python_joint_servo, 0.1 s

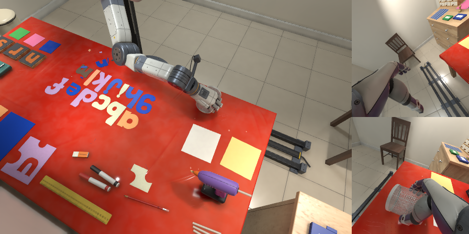R joints 37 35 -2 68 55 -73 -3, 661 -403 64, 0 38 -92, 100 -1 0, 73, tips 17 2 124, 21 90 125, 4 89 125, -12 89 122, -28 89 109. L joints 112 2 -72 60 69 -98 55, 623 -50 464, 0 0 -100, -100 0 0, 96, tips 15 12 123, 21 -106 124, 4 -106 125, -13 -107 122, -28 -104 102. Torso joints 626. Base. Camera 756 -913 767, -23 45 -87, 89 46 1
right.servo_j([0.637, 0.606, -0.032, 1.185, 0.968, -1.270, -0.061])
right.gripper.move(0.073)
right.move_thumb(0.017, 0.002, 0.124)
right.move_index(0.021, 0.090, 0.125)
right.move_middle(0.004, 0.089, 0.125)
right.move_ring(-0.012, 0.089, 0.122)
right.move_little(-0.028, 0.089, 0.109)
left.servo_j([1.963, 0.028, -1.256, 1.055, 1.197, -1.704, 0.963])
left.gripper.move(0.096)
left.move_thumb(0.015, 0.012, 0.123)
left.move_index(0.021, -0.106, 0.124)
left.move_middle(0.004, -0.106, 0.125)
left.move_ring(-0.013, -0.107, 0.122)
left.move_little(-0.028, -0.104, 0.102)
torso.move(0.626)
base.move(0.000, 0.000, 0.000)

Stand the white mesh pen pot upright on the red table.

right.servo_j([0.644, 0.625, -0.108, 1.287, 0.835, -1.279, 0.005])
right.gripper.move(0.058)
right.move_thumb(0.016, 0.022, 0.124)
right.move_index(0.021, 0.082, 0.126)
right.move_middle(0.004, 0.084, 0.125)
right.move_ring(-0.012, 0.087, 0.122)
right.move_little(-0.027, 0.087, 0.110)
left.servo_j([1.963, 0.028, -1.256, 1.054, 1.196, -1.703, 0.962])
